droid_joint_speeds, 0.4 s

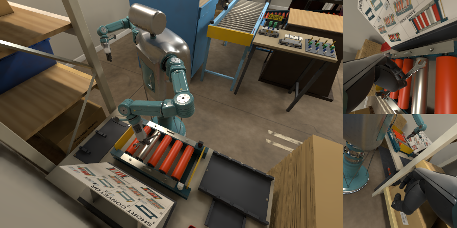R joints 102 109 -96 125 120 -70 -61, 288 -380 195, 0 0 -100, 31 95 0, 9, tips 17 30 106, 18 64 107, 7 44 75. L joints 103 71 -106 115 69 -112 117, 374 441 159, -31 -3 -95, -14 -99 8, 9, tips 15 -35 124, 21 -58 126, 4 -59 125. Torso joints 307. Base. Camera 518 920 941, -35 -55 -76, -85 53 1

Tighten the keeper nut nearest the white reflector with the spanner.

[0.00, 0.00, 0.00, 0.00, 0.00, 0.00, 0.00, 0.91, 0.000, 0.000, 0.000, 0.000, 0.000, 0.000, 0.000, 0.000, 0.000, -0.13, 0.22, 0.09, -0.73, 0.26, -0.03, 0.30, 1.00, 0.000, 0.000, 0.000, 0.000, 0.000, 0.000, 0.000, 0.000, 0.000, 0.000, 0.000, 0.000, 0.000]
